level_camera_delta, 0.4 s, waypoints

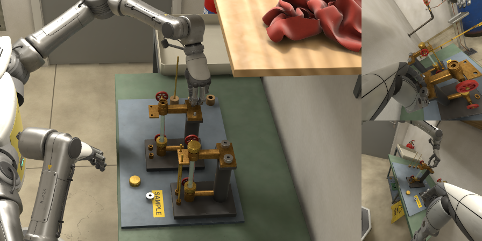R -218 1175 1027, 0 100 0, 70 0 71, 104, tips 9 -10 133, 25 112 135, 7 113 135, -11 113 131. L 105 1220 1411, 1 100 -1, -34 1 94, 21, tips 15 -31 134, 26 -71 136, 6 -65 134, -11 -47 60. Base. Camera 1472, 3 68 73, 100 -5 0

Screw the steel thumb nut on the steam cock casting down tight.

R499500500t500500500i500500500 L497500499501500500516t499508500i499495500m501486500r500501505 B500500500
